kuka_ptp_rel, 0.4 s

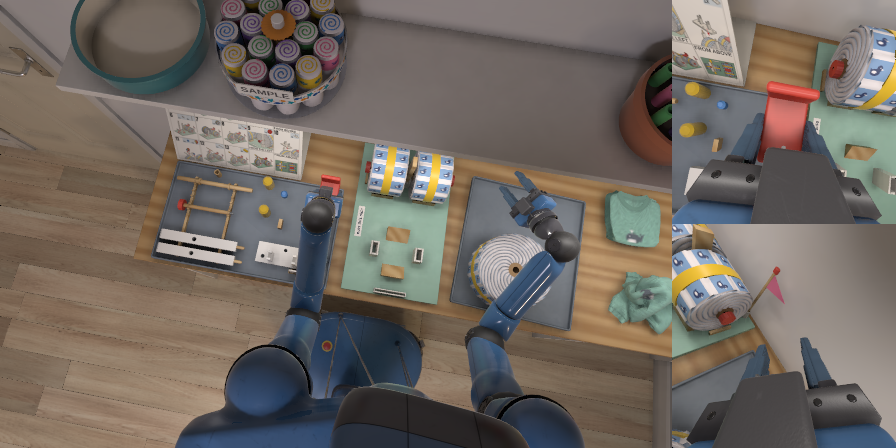R joints 22 18 109 45 -78 -91, 649 -282 230, 80 42 -43, 59 -39 70, 46. L joints -1 11 126 0 -108 0, 539 211 171, 50 -1 -87, -1 -100 0, 55. Torso joints 719. Base. Camera 209 128 1312, 22 4 -98, 18 -98 0

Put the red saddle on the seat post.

R: PTP_REL {A1 -0.03, A2 -0.01, A3 0.05, A4 -0.03, A5 0.00, A6 0.03}
L: PTP_REL {A1 -12.30, A2 12.02, A3 -10.48, A4 -6.77, A5 -2.14, A6 8.60}
L: GRIP(45.1)
